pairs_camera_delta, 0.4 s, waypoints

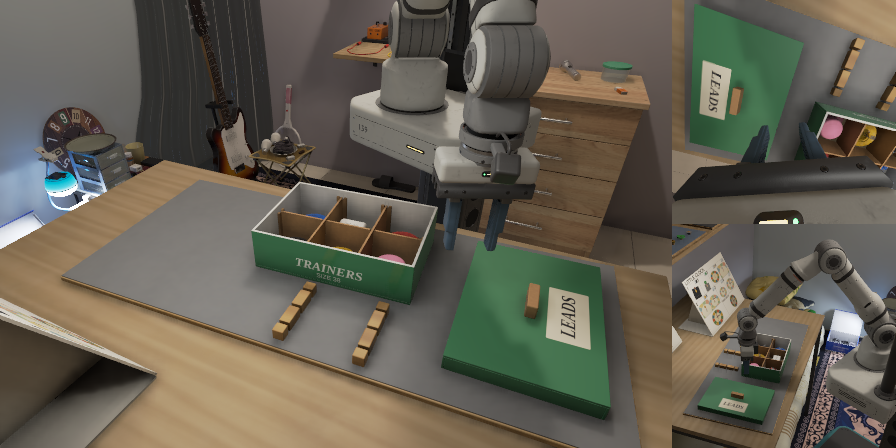R 175 20 595, 0 84 55, -100 -2 2, 42. Camera 456, -1 -84 -54

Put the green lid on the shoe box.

position x=+82 y=+30 z=-26 rotation rx=+0.2 ry=+18.6 rz=+11.9 grip=-6
